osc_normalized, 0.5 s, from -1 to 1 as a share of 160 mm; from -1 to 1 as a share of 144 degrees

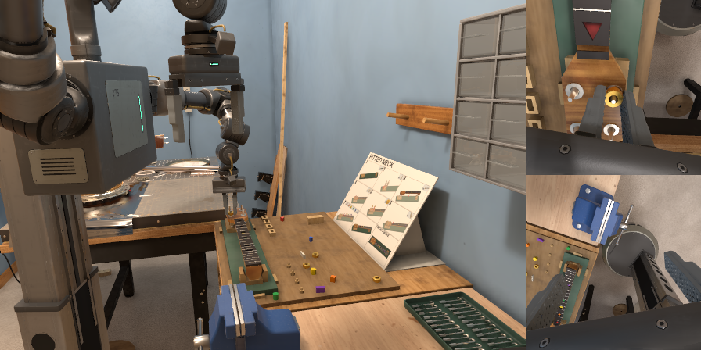R 381 -280 1342, 0 0 -100, -70 -72 0, 110. L 313 358 981, 0 0 -100, -100 -3 0, 18. Base. Camera 502 -921 1417, -5 97 -23, 100 4 -4

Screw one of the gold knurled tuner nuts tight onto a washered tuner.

[0.000, 0.000, 0.000, 0.000, 0.000, 0.000, -1.00, -0.001, 0.002, -0.002, -0.001, 0.000, -0.334, 0.39, 0.000, 0.000, 0.000]
